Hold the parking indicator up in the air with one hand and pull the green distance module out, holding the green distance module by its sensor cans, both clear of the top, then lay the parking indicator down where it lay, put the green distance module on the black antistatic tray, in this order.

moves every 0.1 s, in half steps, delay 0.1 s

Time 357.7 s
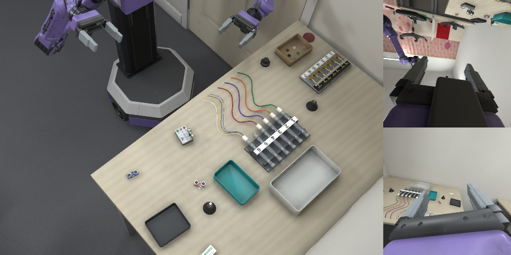C562 R436778472570507429435464433094e361848527 L541838528434507425575498434094e577792642

hold
B504500497
B515500491
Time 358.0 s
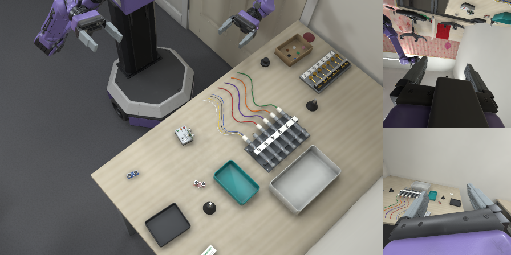C562 R436778472570507429435464433094e361848527 L541838528434507425575498434094e577792642

B530500481
B544499472
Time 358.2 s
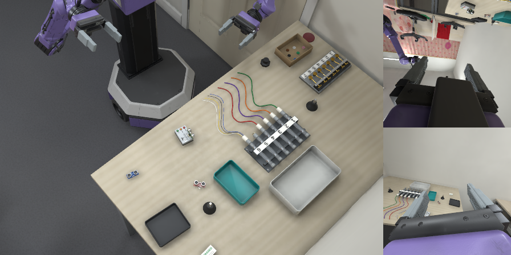C562 R435778470569506428434463434094e362848527 L541837526433507426574498433094e579792639

R506506489 L504506489 B555498465
B562498460
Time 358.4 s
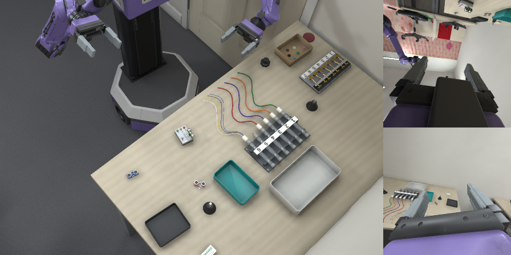C562 R436778463566507425432463437094e364848523 L543838514430507429571498430094e585792629

B565498460
B564498460
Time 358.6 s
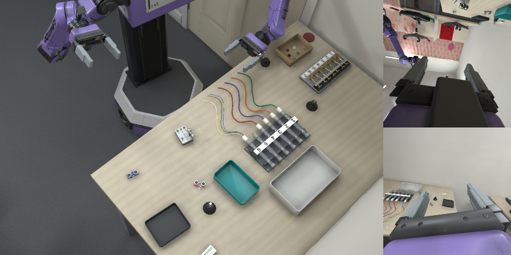C562 R435778453562507422428463441094e366848518 L545838497426507433567498426094e592792611

B559498463
R498500500 B549498469
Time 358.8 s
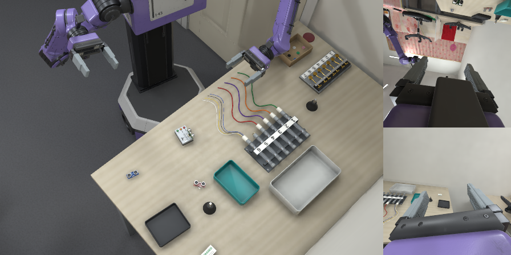C562 R433778444557507418425463445094e369848513 L546838482422507437563498422094e600792593

B537499477
B522499487
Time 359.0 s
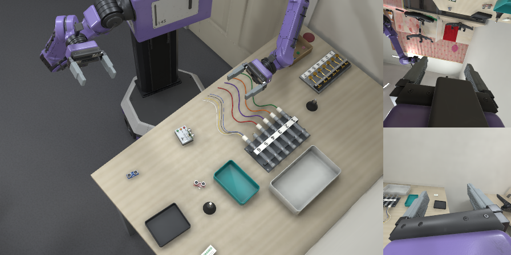C562 R432779436553507416423464448094e370848508 L546838470420507441559499419094e605792577

R498496509 L500496508
hold
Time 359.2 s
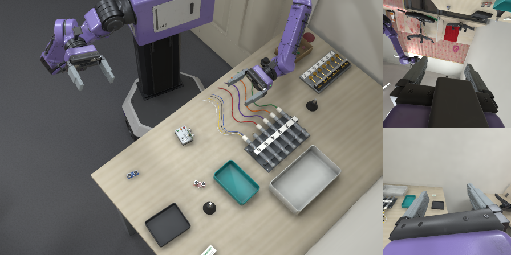C562 R431779433552507415422464449094e371849506 L546838465419507442558499418094e607792569

hold
R500498502
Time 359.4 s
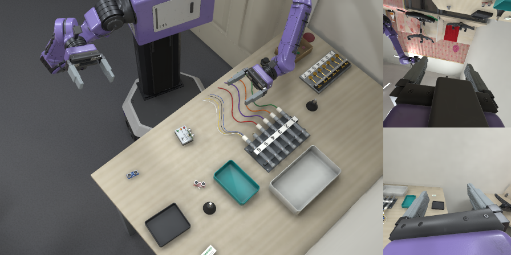C562 R431778435552507415422464449094e371849505 L546838466419507442558498419094e607792569

hold
L500500498
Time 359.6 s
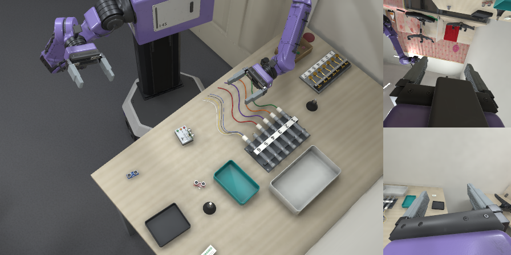C562 R431778434552507415422464449094e371848506 L546838466419507442558498419094e607792569

hold
hold
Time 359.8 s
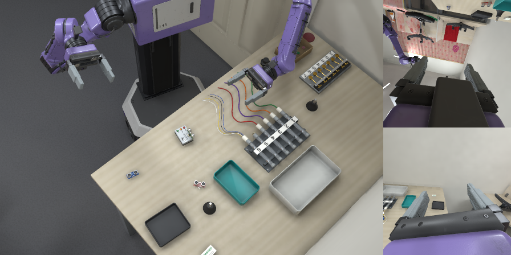C562 R431779434552507415422464449094e371848505 L546838466419507442558498419094e607792569

hold
hold
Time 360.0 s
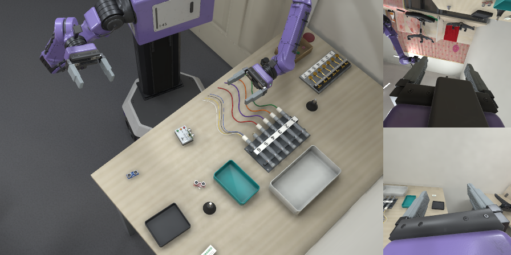C562 R431778435552507415422464449094e371848505 L546838467419507442558498419094e607792569

R508508500503496504494 L498496498502502498460
R519516503505492507500 L493492497501502494460
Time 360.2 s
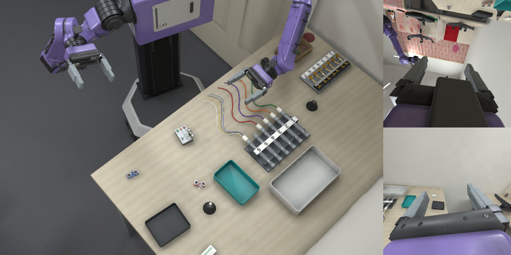C562 R431778434552507415422464449091e371848505 L546838466419507442558498419094e607792569

R531528504508484513500 L487484496502504489467
R544538506512478518500 L482480493501506486500
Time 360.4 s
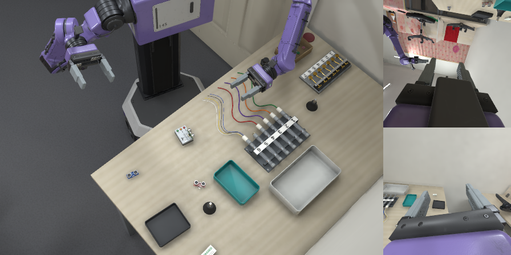C562 R433780435554509416424463447088e371848505 L546837466419508443558498418054e607791569

R556550506515472524500 L480474492502508479500
R565558508517466527500 L475468488504508477500
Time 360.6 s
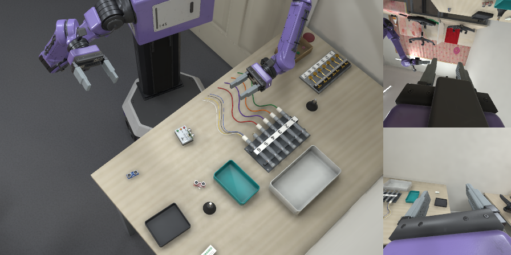C562 R436782435558514420429461442088e370847505 L544836466418512444556496417049e606789568

R571564509518464529500 L473464489505510471500
R571566511518462529500 L469460487505510471500
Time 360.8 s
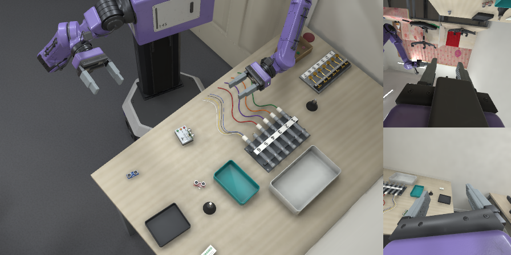C562 R441787435563522426437459434088e369845505 L543833465418517446554494416049e605786567

R571566511520462531500 L469456485504512469500
R569566511520462531500 L469456485504512467500
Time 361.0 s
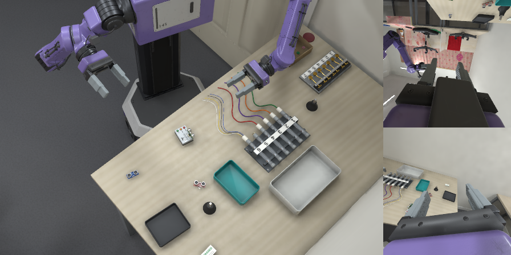C562 R446792436568530433447457427088e368843504 L540830464418524448551491414049e602780566

R569566511520462531500e474424482 L469456485504512467500
R569566511520462531500e471408485 L469456485506512466500
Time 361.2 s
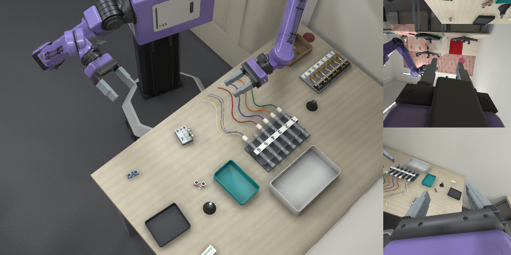C562 R452796437571539442458458420088e367839502 L538827463419532451547487413049e599775564

R568566514520462531500e473392485 L469454485506512466500
R568566514520462531500e480384479 L469454485506512466500
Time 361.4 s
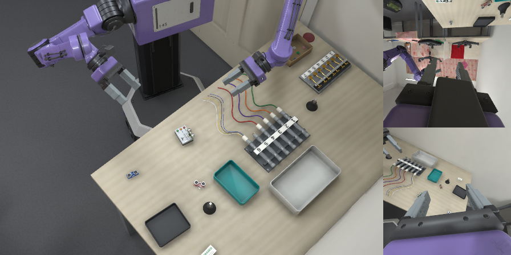C562 R457802438573547451469459414088e365833501 L536824462420539454543485411049e595769562

R568566514520462531500e494382469 L469454485504512467500
R567566512520462529500e507382460 L469454485504512467500
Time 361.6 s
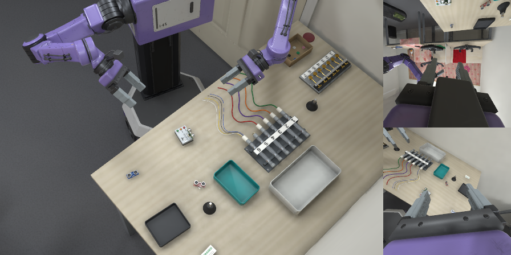C562 R462806439573556461481461410088e363824499 L533821461422547457539483410049e589763561

R567564512520462529500e520382454 L469454485504512467500
R567564512518462529500e536390444 L469456487504512469500
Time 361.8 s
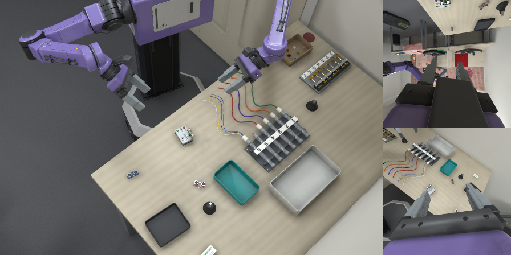C562 R467811440572563471493465407088e363815497 L531817460425554460535480408049e584759559

R566564514518462531500 L471458489504510469500
R568564514518462531500 L475462488505510473500
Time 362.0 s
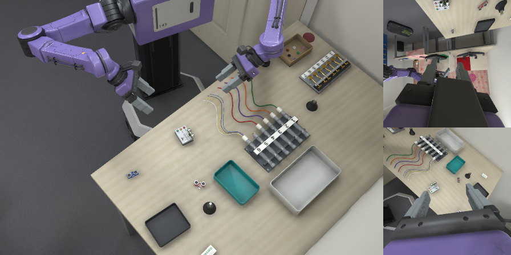C562 R471816440569570481505469405088e365806493 L529814458429560463530479407049e579755558

R568562516520462529500 L480466490503508475500
R566562514520462529500 L482472491502508479500
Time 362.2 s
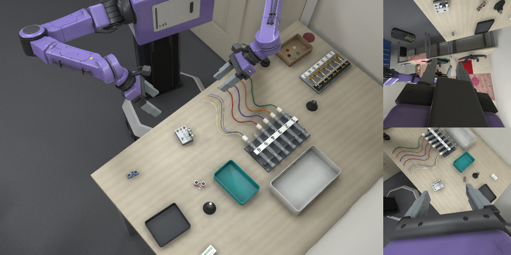C562 R476821441564576491516475405088e369799489 L527811458433566466526478406049e573752557

R563562513520462529500 L486478492503506483500
R561560511518464529500 L489482496502504487500
